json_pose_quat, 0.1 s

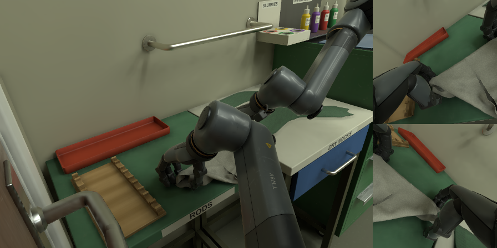R 492 -27 16, 2 -1 -100, 100 8 2, 63, tips 16 3 123, 27 83 125, 6 83 125, -16 83 121. L 481 175 15, 1 0 -100, -99 -11 -1, 35, tips 17 -27 122, 26 -75 124, 6 -81 124, -16 -82 121. Camera 125 480 425, 66 -58 -48, -69 -72 -7
{"right": {"position": [0.492, -0.027, 0.016], "rotation": [0.013, 0.679, 0.734, 0.002], "gripper": 0.063, "thumb": [0.016, 0.003, 0.123], "index": [0.027, 0.083, 0.125], "middle": [0.006, 0.083, 0.125], "ring": [-0.016, 0.083, 0.121]}, "left": {"position": [0.481, 0.175, 0.015], "rotation": [0.005, -0.744, 0.668, -0.003], "gripper": 0.035, "thumb": [0.017, -0.027, 0.122], "index": [0.026, -0.075, 0.124], "middle": [0.006, -0.081, 0.124], "ring": [-0.016, -0.082, 0.121]}}

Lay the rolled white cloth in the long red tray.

{"right": {"position": [0.491, -0.027, 0.014], "rotation": [0.014, 0.678, 0.735, 0.004], "gripper": 0.064, "thumb": [0.016, 0.002, 0.123], "index": [0.026, 0.083, 0.125], "middle": [0.006, 0.084, 0.124], "ring": [-0.016, 0.084, 0.121]}, "left": {"position": [0.480, 0.176, 0.013], "rotation": [0.006, -0.744, 0.668, -0.002], "gripper": 0.062, "thumb": [0.016, -0.007, 0.124], "index": [0.027, -0.087, 0.125], "middle": [0.006, -0.084, 0.124], "ring": [-0.016, -0.084, 0.121]}}
